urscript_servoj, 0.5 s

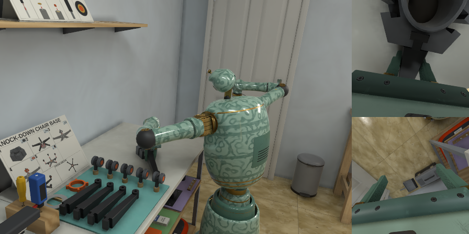R joints 60 113 -36 133 141 -105 60, 328 -428 161, 0 -1 -100, 0 100 -1, 110. L joints 89 82 -85 134 112 -101 -127, 382 336 22, 0 0 -100, -52 -85 0, 36. Torso joints 189. Base. Camera -707 1353 791, 63 -70 -32, -73 -68 7
servoj([1.0539, 1.9749, -0.6355, 2.3266, 2.4691, -1.8248, 1.0538]) # right
rq_move(0) # right
servoj([1.5499, 1.4306, -1.4753, 2.3464, 1.9463, -1.7542, -2.2241]) # left
rq_move(171) # left
set_torso([0.189])
set_base([0.000, 0.000, 0.0000])

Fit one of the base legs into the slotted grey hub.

servoj([1.5448, 1.4288, -1.4774, 2.3424, 1.9401, -1.7501, -2.2276]) # left
rq_move(125) # left
set_base([0.000, 0.000, -0.0001])
